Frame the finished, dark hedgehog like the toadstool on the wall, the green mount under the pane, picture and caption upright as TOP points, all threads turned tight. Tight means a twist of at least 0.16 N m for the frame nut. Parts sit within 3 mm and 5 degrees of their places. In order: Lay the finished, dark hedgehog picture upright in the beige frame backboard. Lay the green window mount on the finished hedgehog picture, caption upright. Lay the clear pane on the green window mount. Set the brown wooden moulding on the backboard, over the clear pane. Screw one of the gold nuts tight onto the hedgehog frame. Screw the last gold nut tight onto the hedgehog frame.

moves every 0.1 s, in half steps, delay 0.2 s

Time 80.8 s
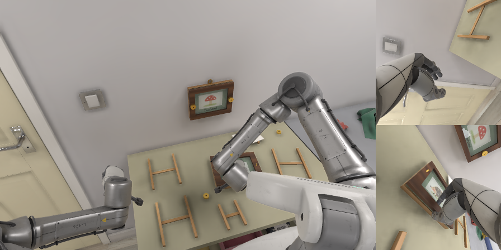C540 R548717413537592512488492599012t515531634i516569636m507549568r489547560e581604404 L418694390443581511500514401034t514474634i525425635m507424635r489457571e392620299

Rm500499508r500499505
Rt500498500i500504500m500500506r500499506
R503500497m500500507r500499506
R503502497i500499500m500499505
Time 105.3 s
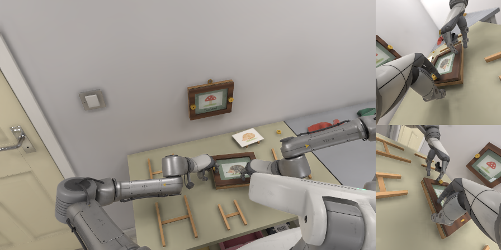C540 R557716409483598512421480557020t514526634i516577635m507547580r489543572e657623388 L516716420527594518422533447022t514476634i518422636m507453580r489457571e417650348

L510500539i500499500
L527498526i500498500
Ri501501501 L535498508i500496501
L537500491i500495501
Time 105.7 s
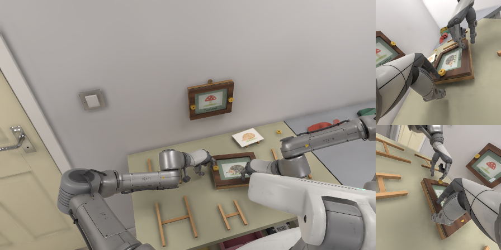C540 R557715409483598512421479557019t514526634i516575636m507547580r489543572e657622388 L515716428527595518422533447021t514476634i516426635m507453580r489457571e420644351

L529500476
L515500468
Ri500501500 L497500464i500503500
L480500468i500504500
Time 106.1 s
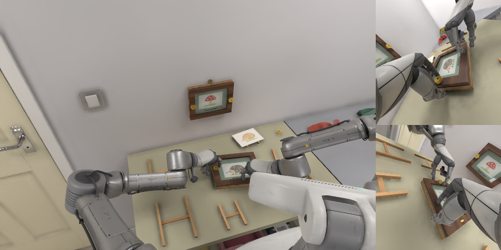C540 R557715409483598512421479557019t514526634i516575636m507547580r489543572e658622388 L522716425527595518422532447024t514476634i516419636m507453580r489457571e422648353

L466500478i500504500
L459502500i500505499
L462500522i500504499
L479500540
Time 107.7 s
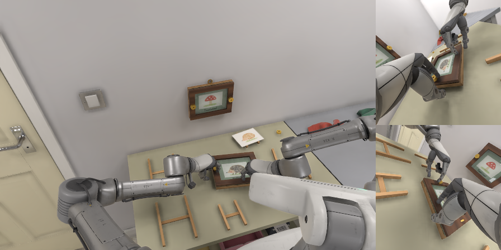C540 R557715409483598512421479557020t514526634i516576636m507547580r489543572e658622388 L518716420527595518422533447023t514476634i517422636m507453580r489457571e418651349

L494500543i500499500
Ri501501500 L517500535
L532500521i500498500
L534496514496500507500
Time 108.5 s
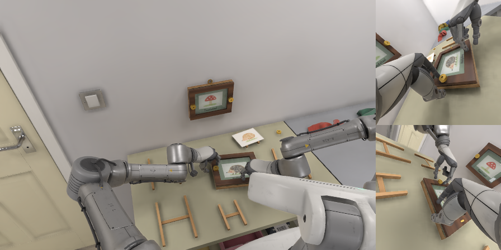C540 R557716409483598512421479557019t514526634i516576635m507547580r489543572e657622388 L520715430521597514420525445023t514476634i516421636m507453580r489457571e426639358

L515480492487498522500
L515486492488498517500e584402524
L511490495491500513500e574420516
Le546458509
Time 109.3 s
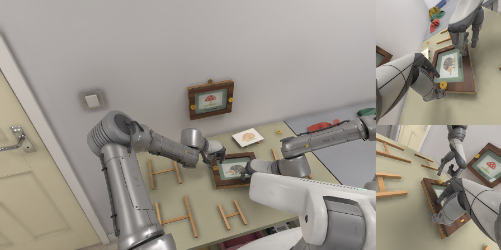C540 R557716409483598512421479557020t514526634i516576635m507547580r489543572e657623388 L523709428502600501418503443023t514476634i516421636m507453580r489457571e449607366

hold
L500502498
L501502498
L500500498
hold
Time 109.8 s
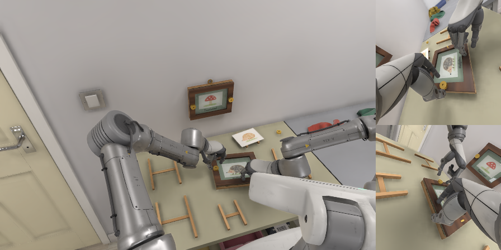C540 R557716409483598512421479557020t514526634i516576635m507547580r489543572e657622388 L524709428502600501418502443023t514476634i516421636m507453580r489457571e449607367

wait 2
Lt500501500i500499500m500500501
Lt499508502i501490502m499499512
Lt497520502i504478502m498485537
Lt496528500i504473499m497454550
Lt496524497i506480497m500441538
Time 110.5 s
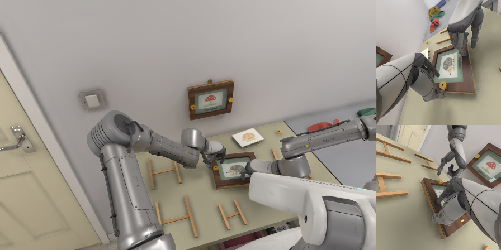C540 R557716409483598512421479557020t514526634i516576635m507547580r489543572e657622388 L524709428502600501418503443032t513482635i517414638m506454589r489457571e449607367

Li506489497m502458516
Ri501500501 Lm502476502
Lm501490499
hold
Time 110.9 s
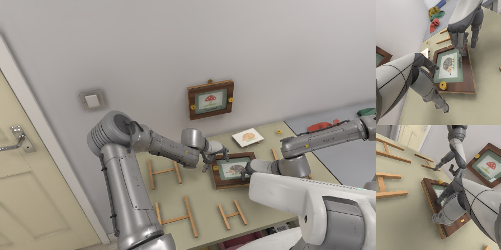C540 R557716409483598512421479557020t514526634i516576635m507547580r489543572e657622388 L524709428502600501418503443100t509509633i525391636m506395636r489457571e449607367

L500502498500488500500t501495501i500499500m500505500
L500502498500466500500t501492501i500503499m500509500
Ri500499501 L496500499500448500500t502490500i500506499m500511500
L496500501500440500500t502490500i500508499m500510500
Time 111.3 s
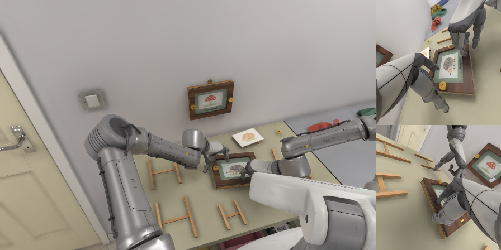C540 R557715409483598512421479557020t514526634i517576636m507547580r489543572e657622388 L524709428502600501422502437099t509507634i525392636m506391636r489457571e446610366

L500500502502438500500t502490500i500509500m500511500e490558502
L502502500502434500500t502490500i500510500m500511500
L504502499500428500500t502490500i500510500m500511500e527532518
L504504499500422500500t502490500i500510500m500510500
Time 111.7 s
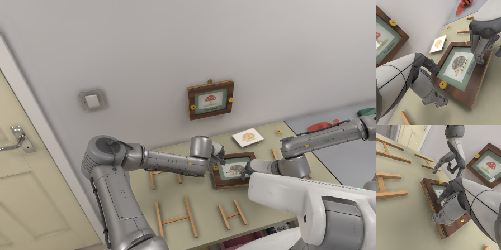C540 R557715409483598512421479557019t514526634i516575636m507547580r489543572e658622388 L523709428501600502458502409073t511493634i525403636m506406635r489457571e438626365

L502506500500418502500t502490500i500510500m500510500e561520530
L502506500500416502500t502491500i500511500m500505500
L502506500500414502500t500497500i500505500m500505500e579516534
L502506500500412502500t500498500i500505500m500504500
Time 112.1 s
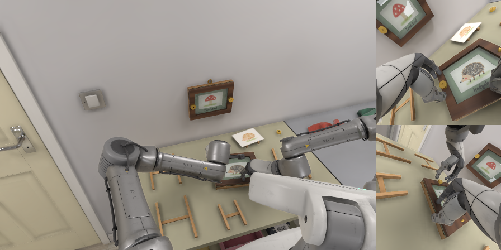C540 R557715409483598512421479557019t514526634i516576636m507547580r489543572e658622388 L524710428500600502517502402046t513481634i525417636m506419635r489457571e446633370

Ri501500500 L502506501499414502500t500497500e584526524
L502508500499416502500m500502499
L502508500499420502500t501489498i500506499m500506498r500500498e580508513
L502508500499426502500t500499500i501500500m501500500r500500501e586476514
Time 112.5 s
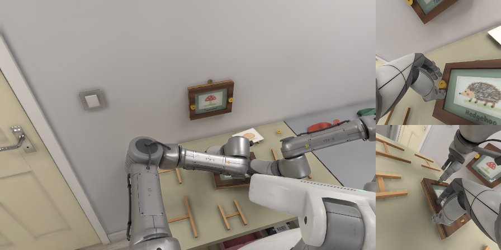C540 R557716409483598512421479557020t514526634i516576635m507547580r489543572e658623388 L524711428499600502574502433037t514477634i525423636m506423635r489457571e462638375

Re484506512 L500508500499432502500i500499500r500500501e579470509
Ri500500501 L500506500500436500500m500497501e570474507
Re486506512 L500504500500440500500i500499500e568472501
L498504500500444500500e568476501
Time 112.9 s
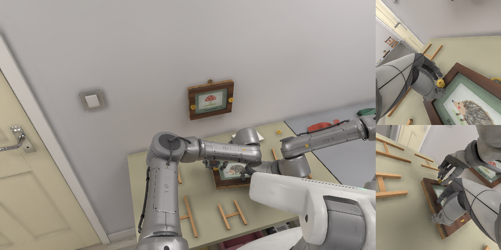C540 R557716409483598512421479557020t514526634i516576635m507547580r489543572e657622388 L524713428498600500598502483034t515474634i525424635m507424635r489457572e479636378

L500504500500458500500e551490500
Ri500499501 L500500500500482500500
hold
hold
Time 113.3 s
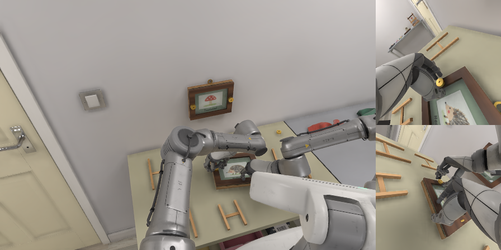C540 R557716409483598512421479557020t514526634i516576635m507547580r489543572e657622388 L524714428498600500598502519035t514475634i526423635m507424635r489457572e491631378

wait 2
Lt500498500i500501500m500502500
L498500500500498500500t501495500i500505500m500505500
Lt501492500i500508500m500508500
Lt502490500i500510500m500510500
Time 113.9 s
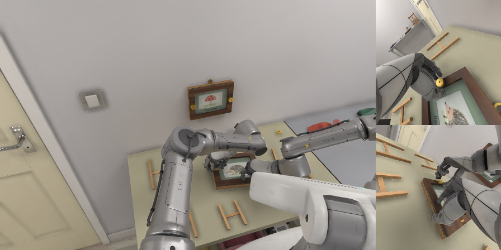C540 R557716409483598512421479557020t514526634i516576635m507547580r489543572e657622388 L524714428498600500598502519034t514475634i526424635m507424635r489457572e491631378

Ri501499501 Li500508500m500504500
L500500500500506500500t500495498i499502499m500502498r500500499
L500500500500524500500t501484494i498506497m500508496r500500497
L500500498500542500500t502481492i498508496m499511495
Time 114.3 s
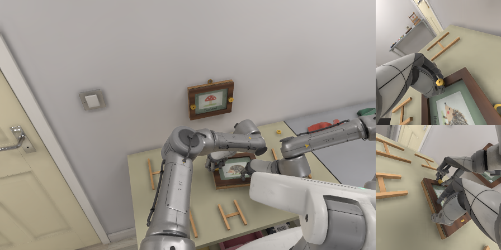C540 R557716409483598512421479557020t514526634i516576635m507547580r489543572e657622388 L524714428497600500598503520018t516466635i526433636m507431636r489457572e491631378

L498498499500554500500t501481492i499510496r500500497
L498498499500560500500t501479491i499511496m500513494r500500497e467470498
L498498499500564500500t502476490i498512496m500514494r500500497
L498498499500570498500t502474490i498512496r500500497
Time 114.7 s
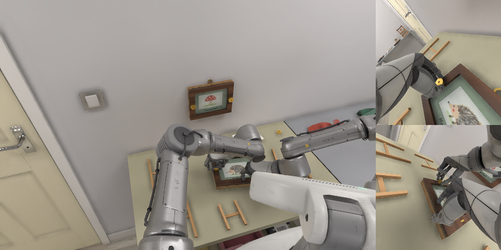C540 R557715409483598512421479557019t514526634i516576635m507547580r489543572e657622388 L524714428497600500600503491015t516464633i525433635m506432635r489456568e487628378

L498498499500574498500t502472488i498514495m499516493r500499497
L498498499500578500500t502472488r500499497e442472490
Ri500499501 L498498499500582500500t502472488r500499497
L498498499500584498500t502472488e426482484
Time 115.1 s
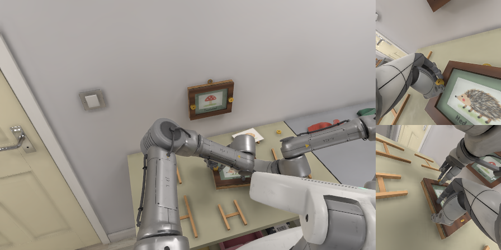C540 R557715409483598512421479557020t514526634i516576636m507547580r489543572e657622388 L524714428498600501581503442014t516464633i526434634m506432635r489456564e476622377

L496498501500584498500t502472488r500499498
L498498500500582498500t502472488e429488479
L498498500500576498500t502472488r500498499
L498498500500572498500t502472488
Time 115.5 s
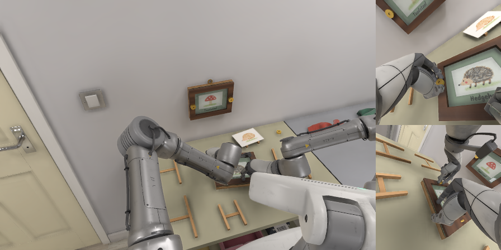C540 R557715409483598512421479557019t514526634i516575636m507547580r489543572e657622388 L524714428498600502530503405014t516464633i526434634m506433635r489455561e462618374

L496498501499566496500t502472488e452496481
Ri501500500 L496498501499560496500t502472488
L498498500500556498500t502472488
L498498500500554498500t501472488
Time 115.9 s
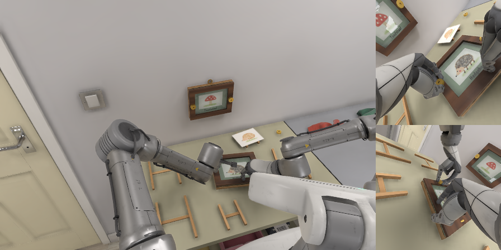C540 R557715409483598512421479557019t514526634i516575636m507547580r489543572e657622388 L524714428500600502475502403014t516464633i526435634m506432635r489453560e450616369

L498498500500550498500t501472488
L498498500500548498500t501475490i497511496m500514494
L498498500500548498500t501472488i497513496m500515493
L498498500500548500500t500478492i498509497m501512495
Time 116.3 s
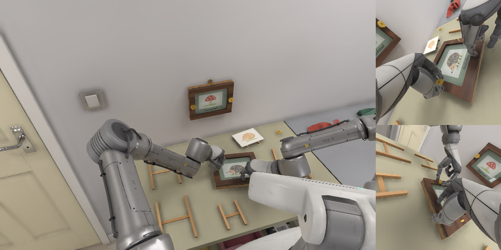C540 R557716409483598512421479557020t514526634i516576635m507547580r489543572e657622388 L524714428501600502438502422014t516464633i526435634m506433635r489453560e446614367

L499498502500548500500t500478492i498510497
L499498502500548498500t500474490i498512496m500514494
L498498500498548500500t501471488i498513495m499515493e538498513
L499498502498546500500t501471487
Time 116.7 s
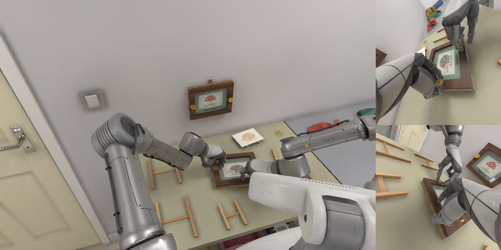C540 R557716409483598512421479557020t514526634i516576635m507547580r489543572e657622388 L523714428502600502413503450015t516465633i525434635m507432635r489453560e452609368

Ri500499501 L499498502500546500500t501471488
L500498502500548500500t501471488
L500498502500548500500t501471488e527536518
L500498502500548500500t501471488e516546515
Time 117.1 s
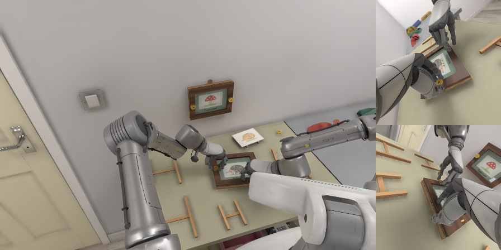C540 R557716409483598512421479557020t514526634i516576635m507547580r489543572e657622388 L523714428502600501401503484014t516464633i525434635m506433635r489453560e459610371

L500498502498548500500t501471488e518556516
L500498502498548500500t500471488e522558515
L502498501500548500500t500471488e527562516
L502498501500544500500t500471488e528562514
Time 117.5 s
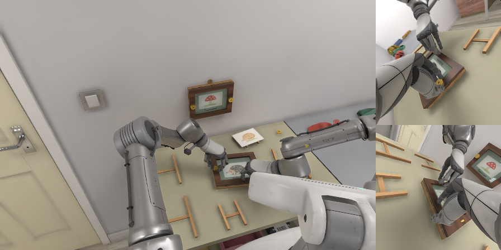C540 R557715409483598512421479557019t514526634i516576635m507547580r489543572e657622388 L523714428502600500402502521014t516464633i525434634m506433635r489453560e463618374

L500498502498528500500t500471488
Ri501499501 Lt500471488
Lt500472488
L502498501t500472488
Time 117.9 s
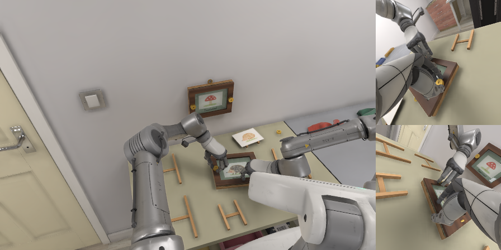C540 R557715409483598512421479557019t514526634i516576635m507547580r489543572e657622388 L523714428502600499413502550014t516464633i525434635m506433635r489453560e467628376

Lt499478492i498510497m500512495
L503498503t500492498i499503499m500504499
Lt500501500i500499500m500499500
hold
Le500510500
L502500501t500500499i500500499m500499500
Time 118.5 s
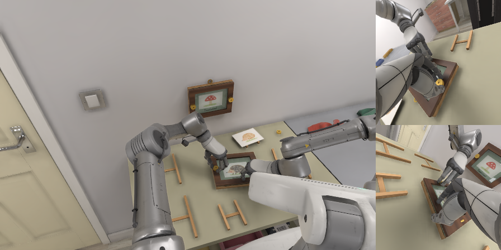C540 R557715409483598512421479557020t514526634i516576636m507547580r489543572e657622388 L523714428502600498414502550017t516466634i526433635m506432635r489453560e467629376

Lt500501500i500498500m500497500
Lt499506500i500493500m500493500r500502503
Lt498510500i500490501m501492500r500503507
Lt499508500i500493500m501495500r500503507
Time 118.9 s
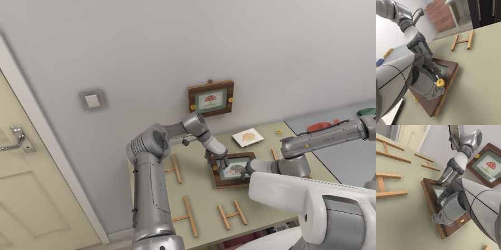C540 R557715409483598512421479557020t514526634i516576636m507547580r489543572e657622388 L524714429502600498413502550021t516468633i526431634m506430635r489453560e467630376

Lt499503500i500497500r500501506
L498500499500496500500t500499500i500501500r500500504
L498500499500478500500t500498501r500500503
L497500497502456500500
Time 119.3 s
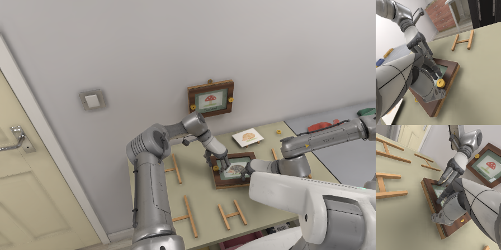C540 R557715409483598512421479557020t514526634i516576636m507547580r489543572e657622388 L524714429502600498413502550038t514477633i526423635m507423635r489456568e467630376

L497500497501444498500
Ri500499500 L498498499500440498500
L500500498500434500500
L500500498502428500500
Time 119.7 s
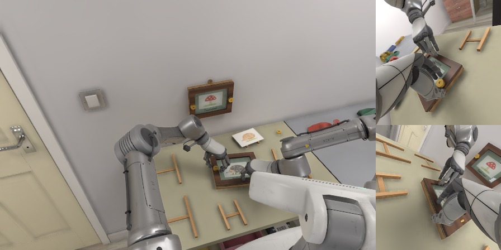C540 R557715409483598512421479557020t514526634i516576636m507547580r489543572e657622388 L523714428502600499403502524035t514475634i526424635m507423635r489456571e459625374

L500498498501424498500
L500498498500420498500
L500500498500416500500
L500500498502418500500
